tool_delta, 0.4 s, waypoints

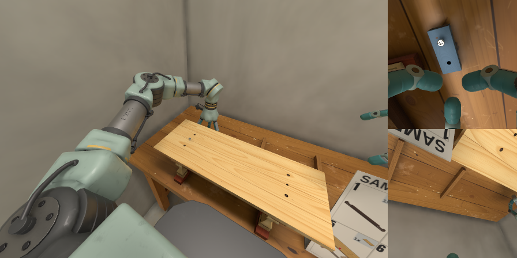R 453 224 203, -19 92 35, -83 -34 44, 142, tips 0 -82 147, 71 41 146, -71 41 147. L 74 476 538, -4 100 -6, 31 6 95, 24, tips 0 20 132, 18 -10 132, -17 -10 132. Base. Head 32 40. Camera 575, 0 65 76, 100 0 0

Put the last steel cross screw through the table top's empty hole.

R500500500t500500500i500500500m500500500 L531495551500500507499t500499500i499500500m501500500 B500500500
